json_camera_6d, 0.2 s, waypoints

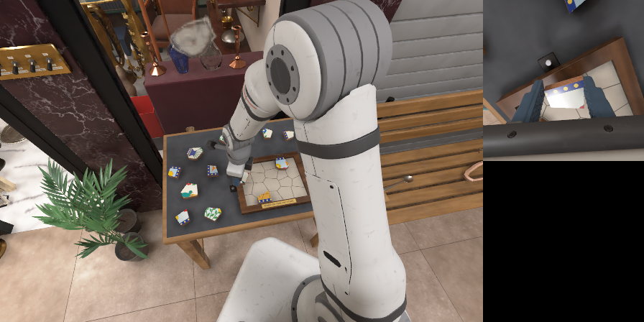R -11 52 773, -1 54 84, 22 -82 53, 47. Base. Head 26 57. Camera 739, 0 -55 -83
{"arm": {"position": [-0.011, 0.052, 0.773], "rotation": [-0.974, -0.195, 0.112, 0.225, -0.817, 0.531], "gripper": 0.047}, "base": [0.000, 0.000, 0.000], "head": [0.460, 0.988]}

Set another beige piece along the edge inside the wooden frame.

{"arm": {"position": [0.007, 0.073, 0.766], "rotation": [-0.998, -0.061, 0.034, 0.070, -0.837, 0.543], "gripper": 0.041}, "base": [0.000, 0.000, 0.000], "head": [0.457, 0.988]}
